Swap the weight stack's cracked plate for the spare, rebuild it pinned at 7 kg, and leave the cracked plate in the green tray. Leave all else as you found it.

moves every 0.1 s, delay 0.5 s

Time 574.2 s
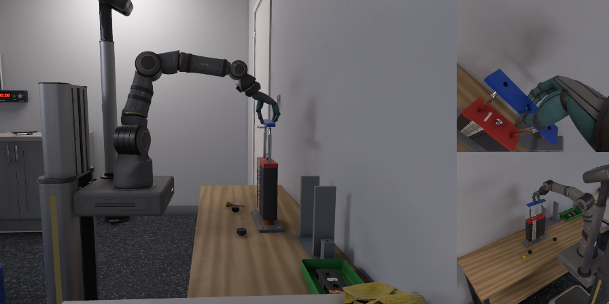C508 R537515576504600502600496503024t512521604i520557605m506558605e432467560

R500504499t504526491
R500505499
R500505499
R500505499
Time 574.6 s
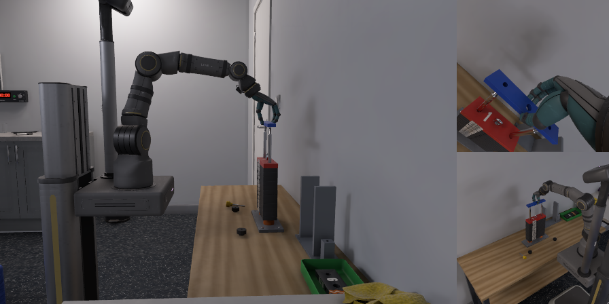C508 R538516576505600500600495504024t512521604i520557605m506558605e432467561

R500505499
R500505499
R500505499
R500505499
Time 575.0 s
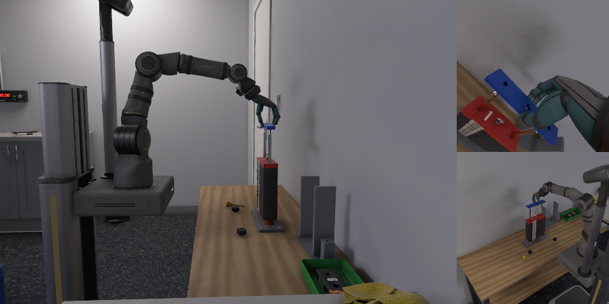C508 R538518576505600500600495504024t513521604i520557605m506558605e432467561

R500504499
R500503499
hold
hold
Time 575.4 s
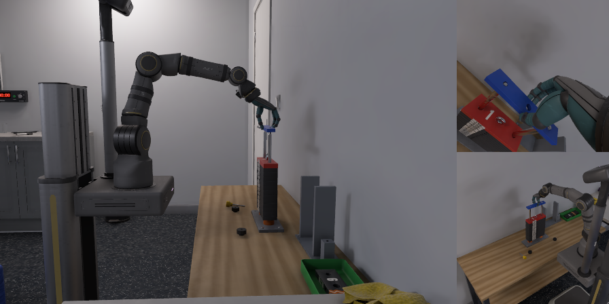C508 R538521576505600500600495504024t513521604i520557605m506558605e432467562

hold
R500500499t502520494i499490497m499490496
Rt501507499i500497500m500496499
Rt500499500i500501500m500501500
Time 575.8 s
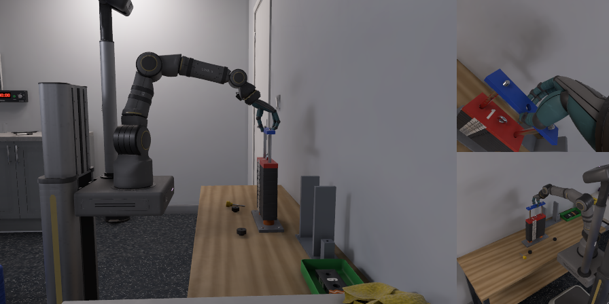C508 R538522576505600500600495504024t513521604i520557605m506558605e432467562

Rt500499500i500501500
R500499499t500499500i500502500m500502500
Rt500498500i500502500m500502500
Rt500494500i500505500m500505500
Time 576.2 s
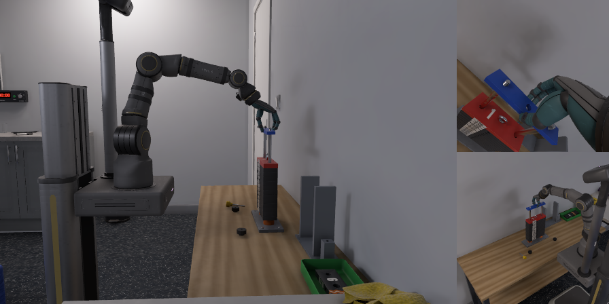C508 R538522576505600500600495504025t513520604i520558605m505558605e432467562

Rt500492500i500508500m500508500
Rt500494500i500506500m500506500
hold
hold
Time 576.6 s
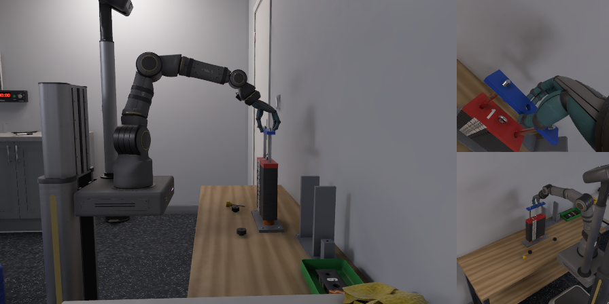C508 R538522576505600500600495504030t513518605i520560606m505560605e432467562

hold
hold
hold
R500489499
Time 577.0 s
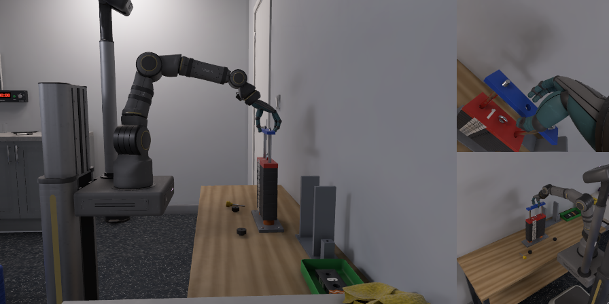C508 R538522576505600500600495504044t513511605i520567606m506568605e432467562

R498479499
R491472499
R483473498
R473483497500500501500
R467495497e491495423
R464505496e494501420
R464510492500498499500e490507433
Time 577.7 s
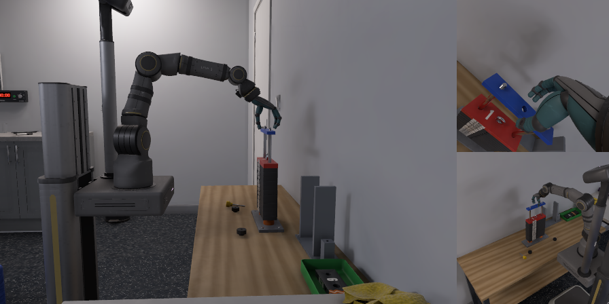C508 R536515576505600500600495504044t513511605i520567606m506568606e431466560

R465519488500496499500
R474535483500494500500
R485549479499492501500i500501500m500501500
R494558477499490502500
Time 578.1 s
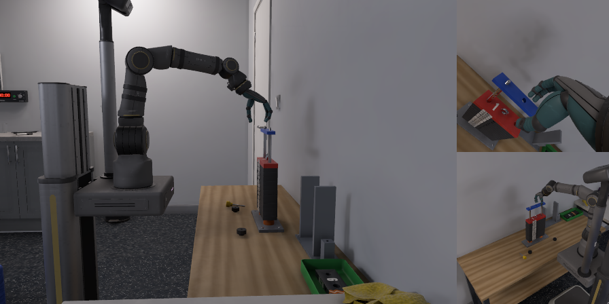C508 R526514576503600501600497504044t513511605i520567606m506568605e427464538

R497561475499490502500
R498561475500490502500
R497561475500491501500
R497561475500491501500
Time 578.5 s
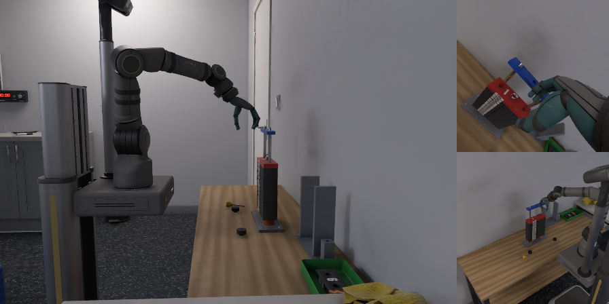C508 R516524570504600501599496510045t513511605i520568606m506568605e423467523

R497560475500492501500
R498557476500494501500
R498555478500495501500
R498551479499496501500
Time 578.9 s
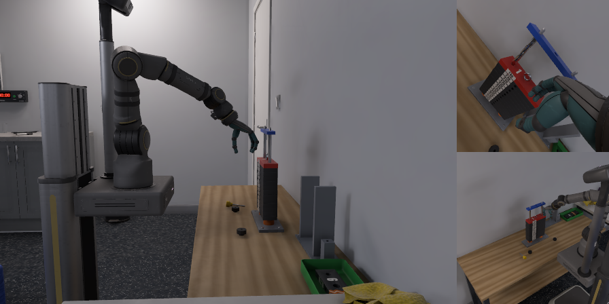C508 R515546562502600501598498522045t513510605i520568606m506569605e425469521

R498548479499497500500e534504521
R498545479499497500500e535508515
R498547477499497500500
R498551476499497500500
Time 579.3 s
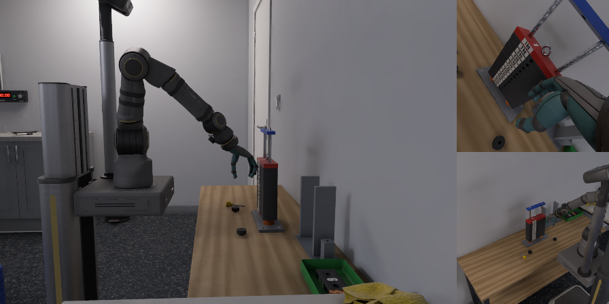C508 R514566554501600501595499531045t513510605i520568606m506569605e433469523

R498546479499498501500
R498536483499498500500
R498521490
hold
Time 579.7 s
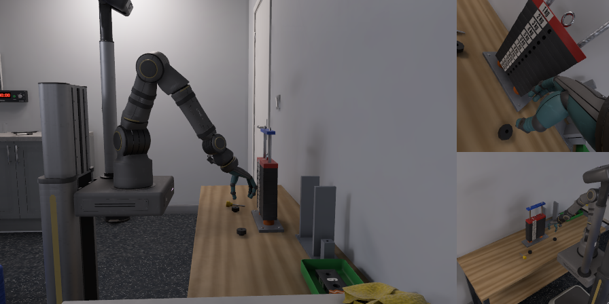C508 R513585546501600501593499536045t513510605i520568606m506569605e446472527

hold
hold
R500507499499500501500
R501515499
